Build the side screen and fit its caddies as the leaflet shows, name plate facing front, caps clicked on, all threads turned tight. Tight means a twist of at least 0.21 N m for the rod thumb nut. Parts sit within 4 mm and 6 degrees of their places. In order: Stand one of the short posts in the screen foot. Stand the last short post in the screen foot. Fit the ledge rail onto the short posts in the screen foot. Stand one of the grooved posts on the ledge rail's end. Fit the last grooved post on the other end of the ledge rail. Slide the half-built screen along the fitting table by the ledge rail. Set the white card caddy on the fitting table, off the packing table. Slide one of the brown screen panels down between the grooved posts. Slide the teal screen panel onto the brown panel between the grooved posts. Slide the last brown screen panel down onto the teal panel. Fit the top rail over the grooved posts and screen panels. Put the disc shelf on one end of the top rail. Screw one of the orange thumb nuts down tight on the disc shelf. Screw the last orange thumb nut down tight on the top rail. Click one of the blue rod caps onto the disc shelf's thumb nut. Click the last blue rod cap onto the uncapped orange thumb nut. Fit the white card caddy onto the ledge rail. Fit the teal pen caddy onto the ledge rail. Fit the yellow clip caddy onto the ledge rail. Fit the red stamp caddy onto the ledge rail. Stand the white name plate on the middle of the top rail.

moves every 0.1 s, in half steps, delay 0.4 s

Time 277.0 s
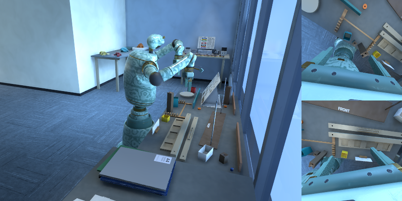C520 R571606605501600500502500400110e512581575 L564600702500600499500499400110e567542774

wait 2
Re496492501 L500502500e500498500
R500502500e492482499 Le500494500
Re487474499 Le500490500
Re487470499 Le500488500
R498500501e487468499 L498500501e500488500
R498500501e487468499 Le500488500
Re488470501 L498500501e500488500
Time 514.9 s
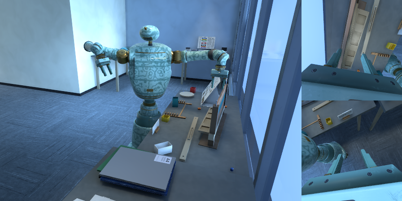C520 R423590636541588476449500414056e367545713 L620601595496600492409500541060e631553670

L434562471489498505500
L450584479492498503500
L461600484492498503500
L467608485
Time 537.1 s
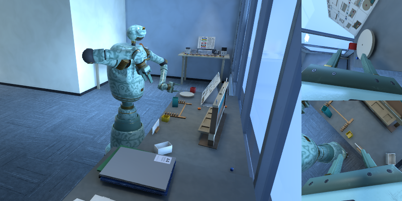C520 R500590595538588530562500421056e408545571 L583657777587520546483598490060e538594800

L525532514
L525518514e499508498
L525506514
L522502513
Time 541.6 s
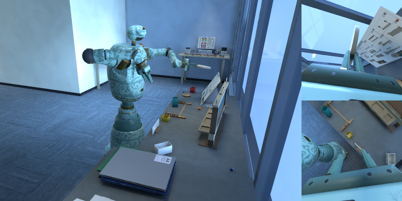C520 R500590595538588530562500421056e408545571 L617588739597512523488599496012e549565797

L545500393500518493500
L547498391501518494500
L548498393501520494500
L545500395501520494500e510494416
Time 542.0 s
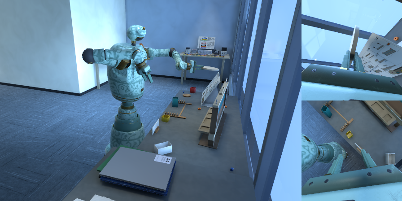C520 R500590595538588530562500421056e408545571 L628588716599508510492600498012e558564780

L543506397501518494500
L541512400501518494500
L535522415499516496500
L529522434499512496500
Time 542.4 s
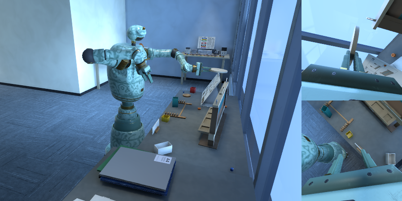C520 R500590595538588530562500421056e408545571 L640588690600504495496600499012e563563758

L518522457500508497500
L509516476500506497500
L503510490
hold
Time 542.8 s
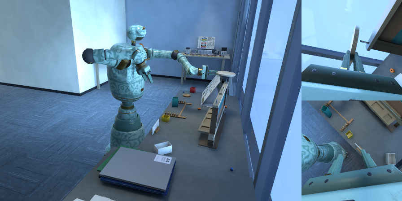C520 R501590595537588530562500421056e408545570 L647591673599501486499600500012e563565744

hold
hold
hold
hold
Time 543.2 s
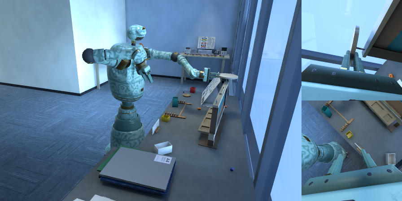C520 R500590595538588530562500421056e408545571 L649594668598500482500600500012e562568737

L501498502
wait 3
L494500502499500496500
L492502503
L492502503
L496502501
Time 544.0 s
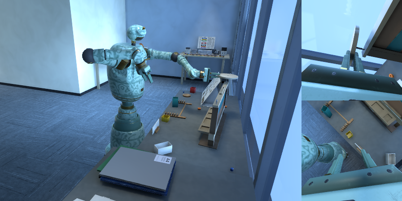C520 R500590595538588530562500421056e408545571 L650594668598501482499600500012e562569737

L497502500
hold
L498498501
hold
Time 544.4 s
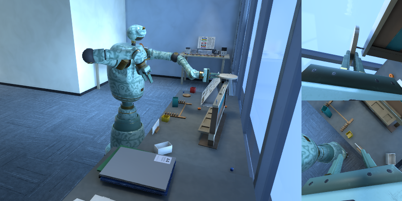C520 R500590595538588530562500421056e408545571 L648595669598499482501600500012e562569738

hold
L498500501
L498502501
L498506501
L497506500
L497506500e499498496
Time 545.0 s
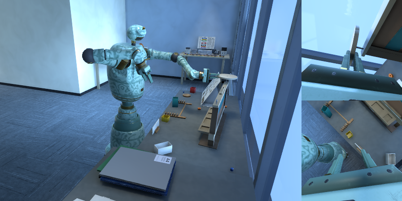C520 R500590595538588530562500421056e408545571 L648595669598499482501600500012e562570738

L500502500
L498500501
hold
hold
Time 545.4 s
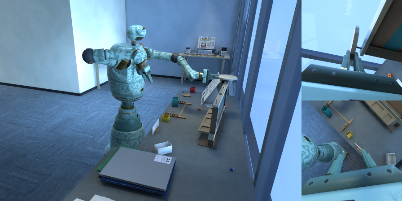C520 R501590595537588530562500421056e408545571 L648597669598499482501600500012e562570737

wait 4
L498496501
hold
hold
L497502500
L499510498502500499500
L499516498504500499500
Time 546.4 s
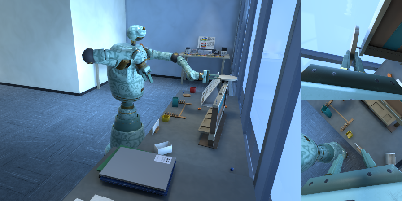C520 R501590595538588530562500421056e408545571 L648598669598499482501600500012e562570737

L500518500506500501500
L500518500
L500516500
L499512498
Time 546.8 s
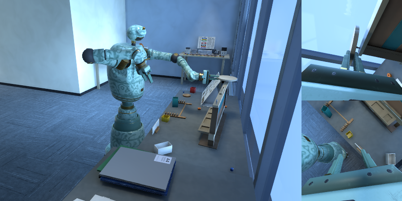C520 R500590595538588530562500421056e408545571 L648600668598500482501600501012e562571736

L497508500
hold
L498500501
hold
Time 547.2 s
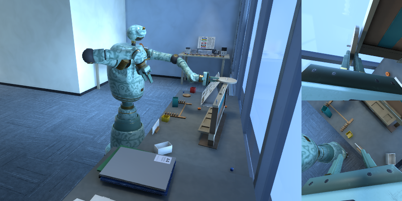C520 R500590595538588530562500421056e408545571 L649603668598501482500600503012e562573735

hold
L500498500
L498502501499502498500
L498504501496500498500
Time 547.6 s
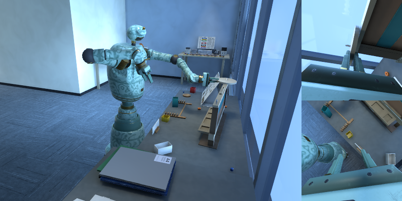C520 R500590595538588530562500421056e408545571 L648604668598501483500600503012e562574735

L498506501496500498500
L498506501498500497500
L497504502498500497500
hold
hold
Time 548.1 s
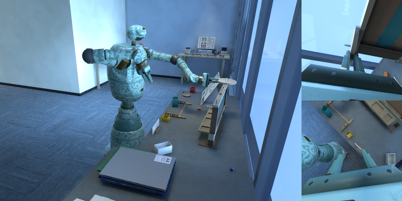C520 R500590595538588530562500421056e408545571 L648605668598500482500600501012e561575735

L498500501500500500529
hold
hold
hold
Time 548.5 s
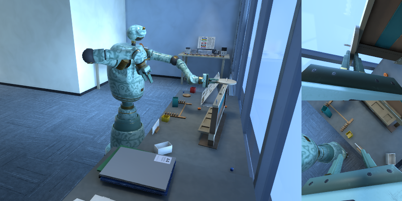C520 R500590595538588530562500421056e408545571 L648606669598499482501600500012e561576735

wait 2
L491498501
L480498503
L463496507e506490525
L448492511e508488534
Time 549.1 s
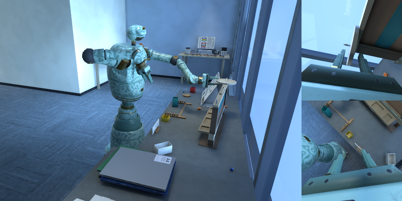C520 R500590595538588530562500421056e408545571 L648606669598499482501600500041e561576735

L440486516498498501500e506490542
L435482520498496504500e505494541
L441488528494492509500e504498539
L450498534489488513503e500506534
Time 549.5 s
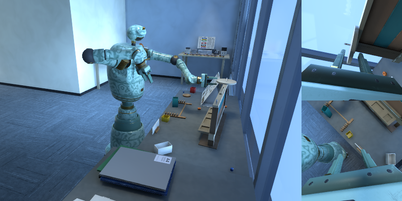C520 R500590595538588530562500421056e408545571 L643606670598499482501600500041e562575740

L461514541486482518500
L468528548484478522500
L471538551482476526500
L469540552482476526500
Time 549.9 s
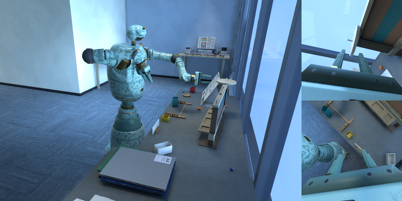C520 R500590595538588530562500421056e408545571 L630604674599503486496600497041e563574748

L469542552482476526500e493528525
L467542554482476526503e493526525
L466542552480476527500e492528526
L469542552480474527500e490528527
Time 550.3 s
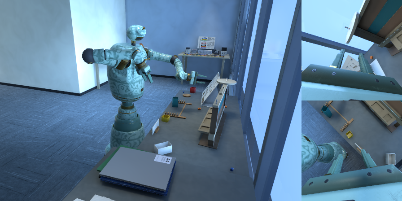C520 R500590595538588530562500421056e408545570 L623610684598519499481597483044e562581754

L469542552482474526500e490524527
L466542552482476526500
L465542550482476526500
L465542550483474527503
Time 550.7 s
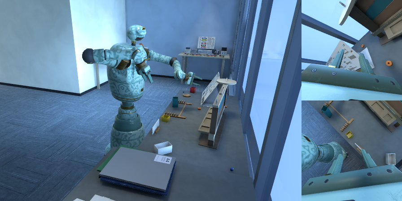C520 R500590595538588530562500421056e408545571 L616618695592538511468588466047e560586760

L465542550481474529500
L464542549480476527500
L464542549482476526500e487502539
L464540549482476526500
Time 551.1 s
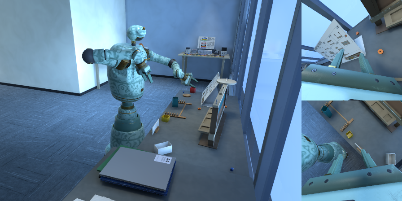C520 R500590595538588530562500421056e408545571 L609627705581556519460576448049e558590767

L463540547483476527500
L463540547481476529503
L463540547480476527500
L464538546482476526500
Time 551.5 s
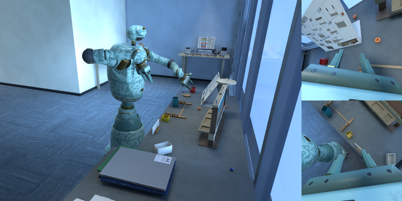C520 R500590595538588530562500421056e408545571 L602635714567571523457561433050e555592773

L463538544482478526500
L463536544482478526500
L461536546482476526500
L461536546483476527503
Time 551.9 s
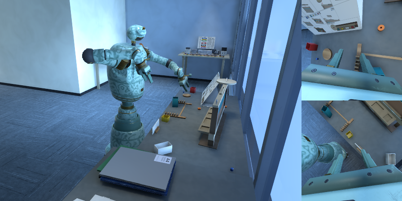C520 R500590595538588530562500421056e408545571 L594643724547586521460542419053e551592782

L463536544483478527500
L464534542482478526500
L467530536482480523500
L471524531487482519500
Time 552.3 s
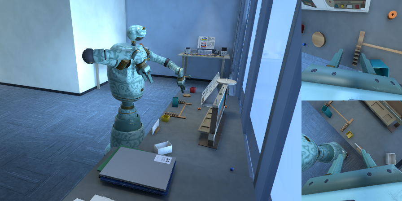C520 R500590595538588530562500421056e408545571 L587651733527595515469524408053e546592792

L479518523491488514500
L488510514493492508500
L495504506
hold
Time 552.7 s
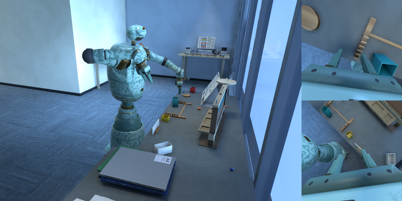C520 R500590595538588530562500421056e408545571 L578659742506600504482505402056e539590802

hold
hold
hold
L500500500
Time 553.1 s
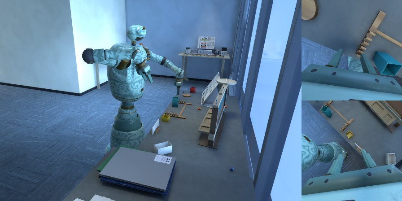C520 R500590595538588530562500421056e408545571 L576661745501600500487500401056e537589804

hold
L499500498500500503500
hold
L500500500500500500500
hold
B501500500
B504499498
B508498495
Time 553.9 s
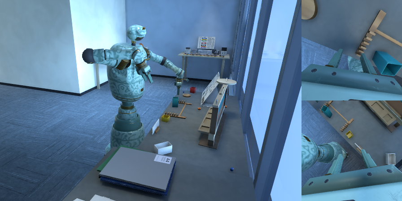C520 R500590595538588530562500421056e408545571 L576662745500600500487500401056e537590803

B513497491
B518496488
B521496486
B524495485
B527494483
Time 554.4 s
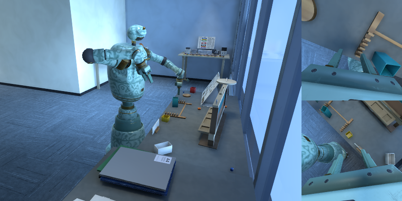C520 R501590594538588529561500421056e409545570 L578662743500600500487500401056e540590802

B530494481
B531493479
B532493479
B531493480
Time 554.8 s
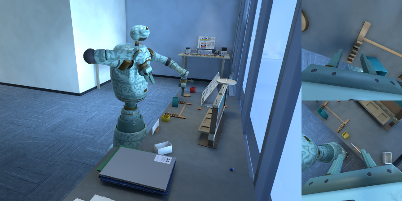C520 R505590586539588528558500418056e412545566 L589662732500600500482500402056e555590791

B531494480
B530494481
B527494482
B524494484
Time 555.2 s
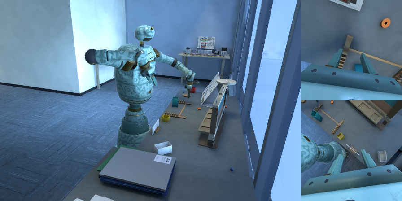C520 R510590576541588525553500415056e416545561 L602662716500600500476500403056e572590777

B521495486
B518497489
B514498491
B509498494
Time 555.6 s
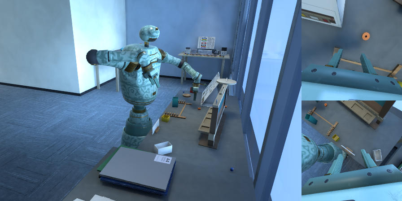C520 R513590567542588523548500413056e418545558 L612662703500600500472500404056e583590767

hold
hold
hold
hold
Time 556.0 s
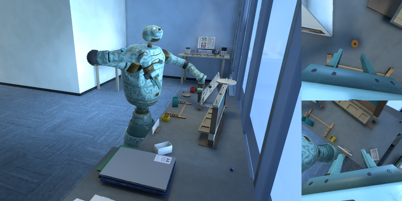C520 R515590561543588522545500411056e420545555 L619662693500600500468500405056e592590758

hold
hold
hold
hold
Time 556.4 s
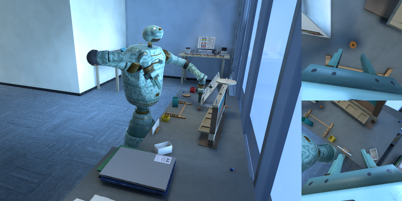C520 R515590561543588522545500411056e420545555 L619662692500600500468500405056e593590757

hold
L502510499
L500524497
L501540494499502498500
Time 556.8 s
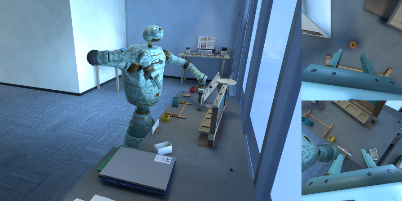C520 R515590560543588522545500411056e420545555 L619662692500600500468500405056e593590757

L502552493
L502554496
L502550499497500500500
L502544499
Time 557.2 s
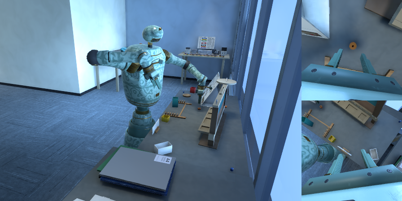C520 R515590560543588522545500411056e420545555 L620666691500600500467500405056e593592756

L500538500
L500526500
L500516500
L500508500
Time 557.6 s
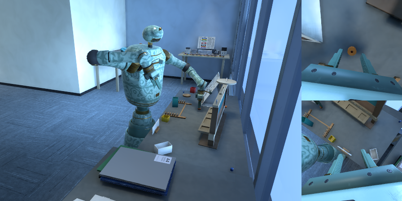C520 R515590560543588522545500411056e420545555 L620678691500600499467499406056e592597753

hold
hold
L498498501500500500460
L498498501500500500460
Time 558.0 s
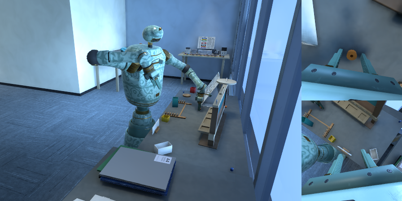C520 R515590560543588522545500411056e420545555 L621682691500600498467499406056e591599752

L500500500500500500460
L500500500500500500490
L500500500500500500490
L500500500500500500490
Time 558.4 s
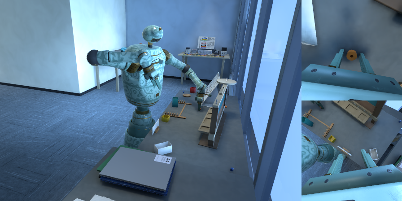C520 R515590560543588522545500411056e420545555 L620682691500600498467499406032e591599752

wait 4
L500492500
L500482500
L500468500
L502454499
L504436499500498500500
L508420497
